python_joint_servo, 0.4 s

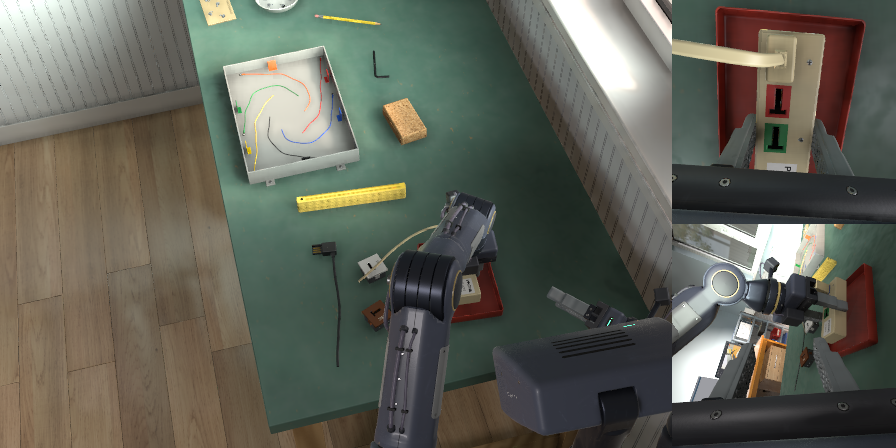R joints -8 26 -31 140 113 74 70, 427 -119 183, 70 71 -12, 25 -39 -89, 55. L joints -29 59 -15 71 -12 52 31, 589 22 49, 14 1 -99, 7 -100 0, 47. Torso joints 472. Camera -395 233 1533, 60 1 -80, -6 -100 -6
right.servo_j([-0.137, 0.448, -0.537, 2.445, 1.964, 1.283, 1.230])
right.gripper.move(0.055)
left.servo_j([-0.500, 1.029, -0.255, 1.232, -0.212, 0.900, 0.545])
left.gripper.move(0.047)
torso.move(0.472)

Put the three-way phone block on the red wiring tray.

left.servo_j([-0.488, 1.068, -0.256, 1.239, -0.213, 0.853, 0.549])
left.gripper.move(0.038)
